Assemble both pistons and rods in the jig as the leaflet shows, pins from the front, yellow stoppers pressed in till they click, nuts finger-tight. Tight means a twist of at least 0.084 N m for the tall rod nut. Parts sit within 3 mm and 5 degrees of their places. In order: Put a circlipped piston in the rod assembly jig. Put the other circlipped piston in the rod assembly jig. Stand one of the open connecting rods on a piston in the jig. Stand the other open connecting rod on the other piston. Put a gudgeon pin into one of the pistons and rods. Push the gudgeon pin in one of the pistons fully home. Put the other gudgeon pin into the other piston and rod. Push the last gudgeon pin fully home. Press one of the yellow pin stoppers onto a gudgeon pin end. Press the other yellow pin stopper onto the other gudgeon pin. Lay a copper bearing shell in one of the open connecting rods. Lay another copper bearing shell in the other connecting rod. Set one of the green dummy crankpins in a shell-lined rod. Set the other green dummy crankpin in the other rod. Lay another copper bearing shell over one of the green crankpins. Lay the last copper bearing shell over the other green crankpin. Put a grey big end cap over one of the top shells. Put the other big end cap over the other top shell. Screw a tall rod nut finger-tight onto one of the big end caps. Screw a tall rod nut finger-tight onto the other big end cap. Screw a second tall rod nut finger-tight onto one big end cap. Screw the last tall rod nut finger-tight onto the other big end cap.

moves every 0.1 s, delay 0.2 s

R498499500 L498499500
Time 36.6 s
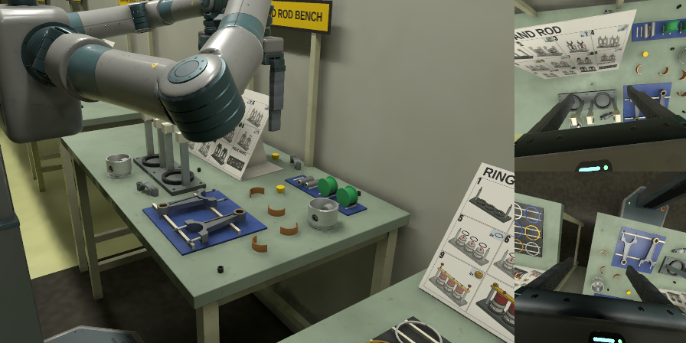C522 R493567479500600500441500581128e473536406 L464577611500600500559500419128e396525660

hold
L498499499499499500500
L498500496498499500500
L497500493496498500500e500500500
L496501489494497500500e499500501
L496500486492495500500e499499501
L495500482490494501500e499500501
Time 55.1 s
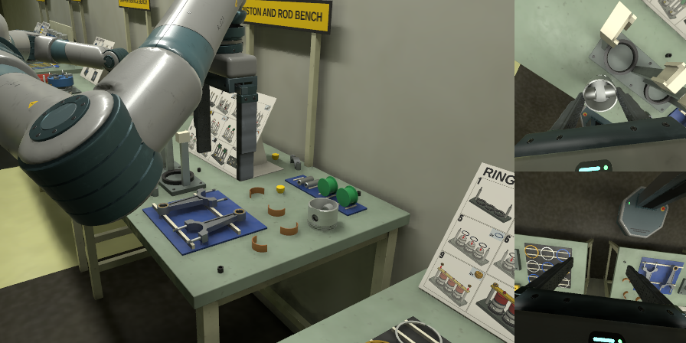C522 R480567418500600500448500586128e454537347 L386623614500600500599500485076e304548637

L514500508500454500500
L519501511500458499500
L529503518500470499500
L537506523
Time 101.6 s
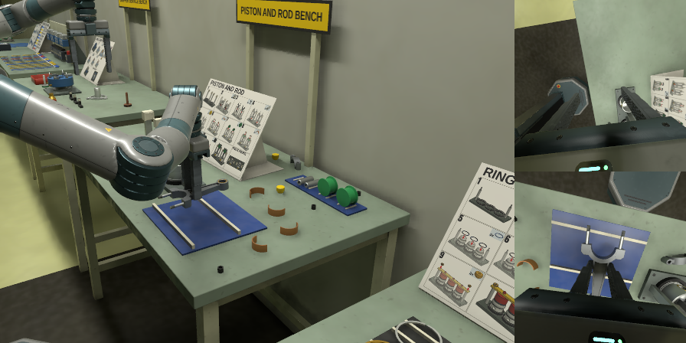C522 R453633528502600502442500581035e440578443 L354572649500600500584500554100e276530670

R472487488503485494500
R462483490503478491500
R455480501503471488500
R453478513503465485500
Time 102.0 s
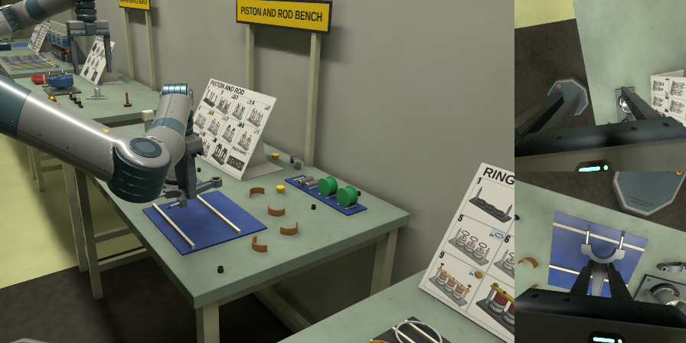C522 R448632526506600504434501576035e439578440 L354572649500600500584500554100e276530670

R455478527502461483500
R459479536501459481500
R465482541499458479500
R470483544498458477500
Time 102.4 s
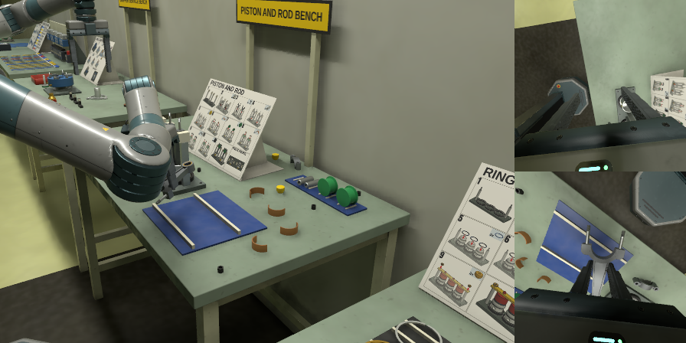C522 R433625531521597513410514542035e440577442 L354572649500600500584500554100e276530670

R474484545497459476500
R477484545495460476500
R478485544493461475500e507486556
R480485544492462474500e504483559
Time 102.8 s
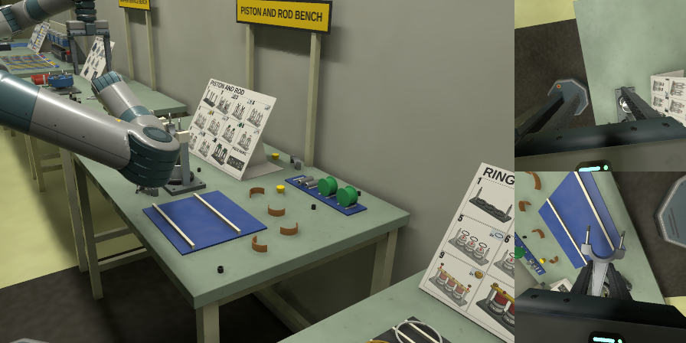C522 R425621545536590523407537500035e442576458 L354572649500600500584500554100e276530670

R480485543490463472500e503480561
R480485543489464471500e500478563
R480485542487466470500e497476566
R480485543486467470500e494472567
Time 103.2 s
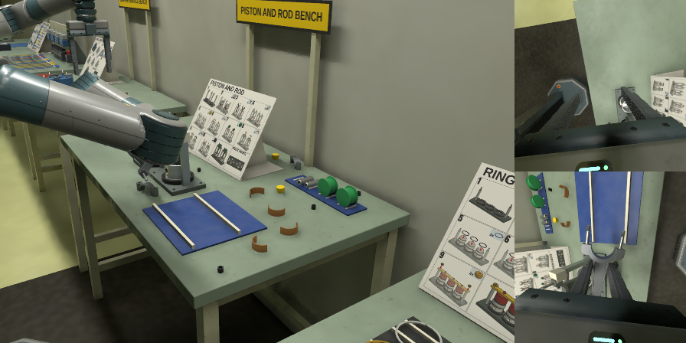C522 R419618557548582531425557466035e443572471 L354572649500600500584500554100e276530670

R480484542484469469500e490469570
R479484543483470468500e485466572
R479484543482472467500
R478484544481473467500
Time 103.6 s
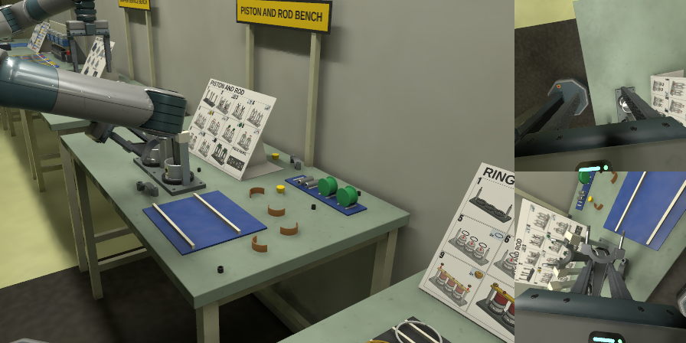C522 R413613572563567539469568434035e440562498 L354572649500600500584500554100e276530670

R478483545479475466500
R477483547478476465500
R475482549477478464500
R474481552477480464500
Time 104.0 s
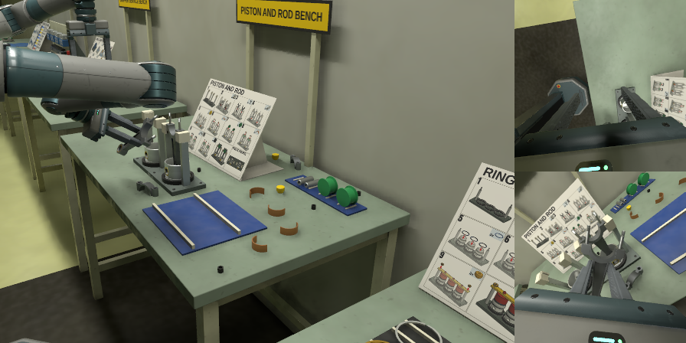C522 R407610584571554545508558419035e434554515 L354572649500600500584500554100e276530670

R474480558476482464500
R477480564476485465500
R490483568480488470500
R505487568486492478500e463482532
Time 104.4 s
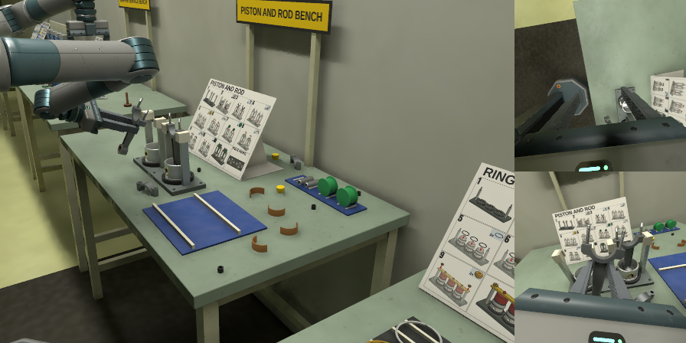C522 R399604604579534550545521414035e414540541 L354572649500600500584500554100e276530670

R523493559492495487500e488501509
R535497548e507516494
R540500535e516521487
R539501526e516523486
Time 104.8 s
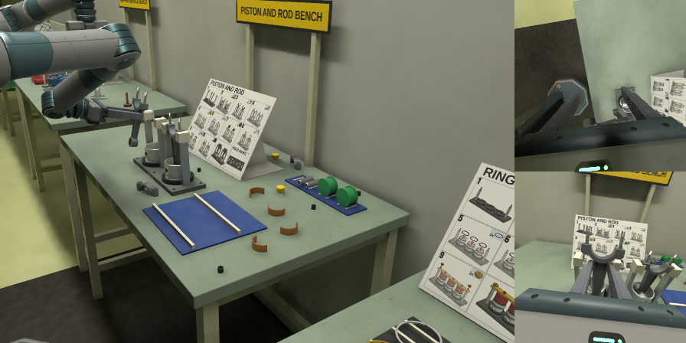C522 R402602624582525552553500415035e405538548 L354572649500600500584500554100e276530670

R532501518e515522486
R524500513
R516500507
R509499502
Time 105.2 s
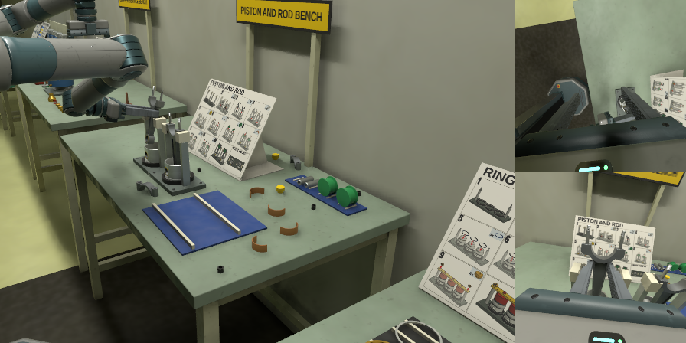C522 R412602631582525552554500416035e409543545 L354572649500600500584500554100e276530670

hold
hold
hold
R499498498500500499500
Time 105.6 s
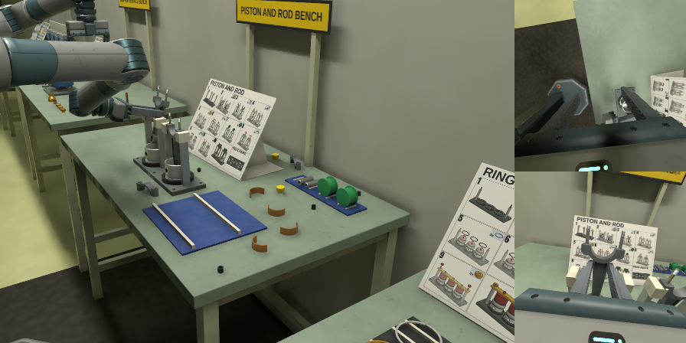C522 R415603633581525552554500416035e411545543 L354572649500600500584500554100e276530670

hold
hold
hold
hold
hold
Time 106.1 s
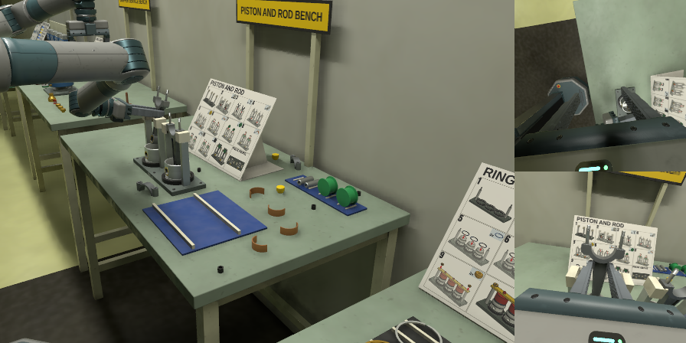C522 R415603632582525552554500416035e411545543 L354572649500600500584500554100e276530670

R500497498
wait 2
R500498498
R500501498
R500503498
R500505498
R500505498
R500505498
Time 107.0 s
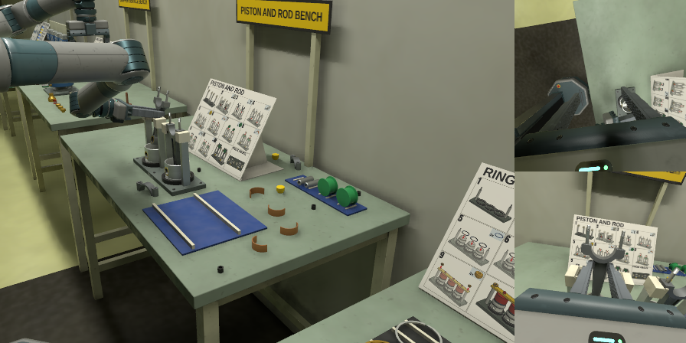C522 R415604632582525552554500416035e411546543 L354572649500600500584500554100e276530670

R499505498
R499504498
R499504498
R500503498e500512498
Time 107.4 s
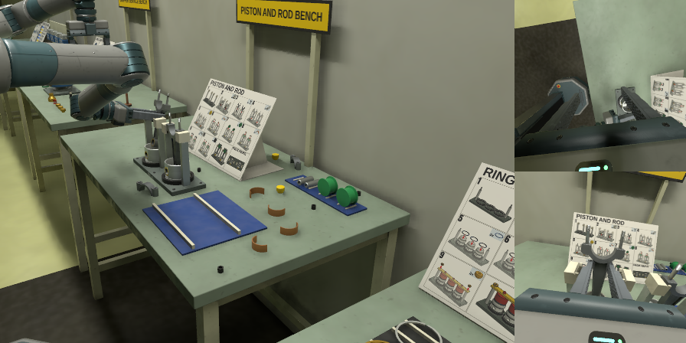C522 R415607632582525552554500416035e411547543 L354572649500600500584500554100e276530670

R501502499e501514497
R503501500501500499500e502515496
R502499500502500497500e500515497
R500498499503500496500e498513499
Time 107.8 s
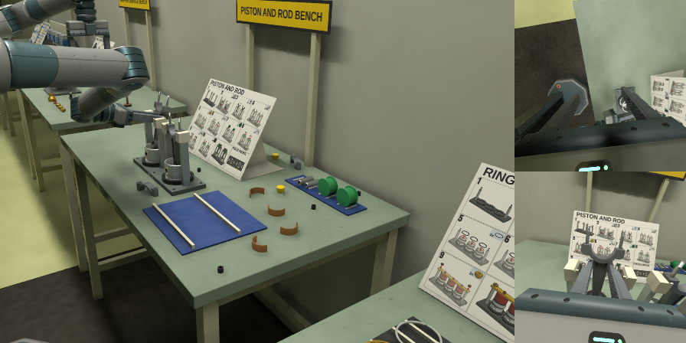C522 R415608632582525552554500416035e411550543 L354572649500600500584500554100e276530670

R497499497503500495500
R495499496503500495500e496514500
R495499496503500495500e496516500
R495499496504500495500e497518498
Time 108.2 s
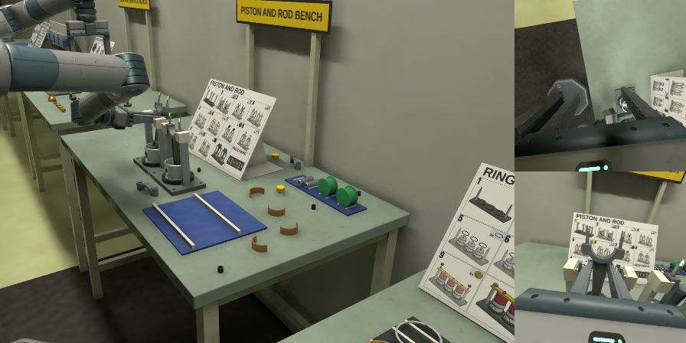C522 R415608632582520553554500416035e411554542 L354572649500600500584500554100e276530670

R495499495504500495500e497517498
R494499495504500494500e496518498
R494499494504500494500e495519498
R493499495504500494500e495521497
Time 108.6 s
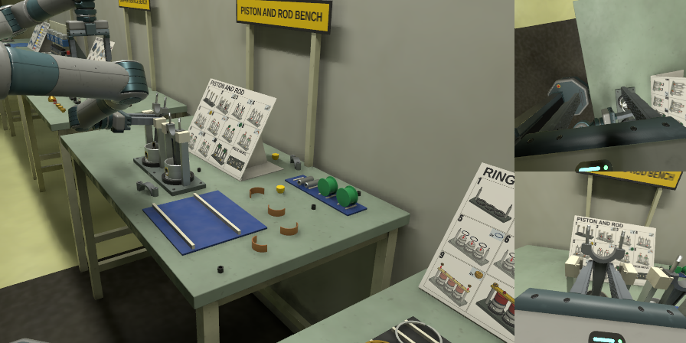C522 R414609632583515553554500416035e410558541 L354572649500600500584500554100e276530670

R493499495504500494500e495520497
R494499495504500494500e495520497
R494499495504500494500e495519497
R494499494504500494500e494518498
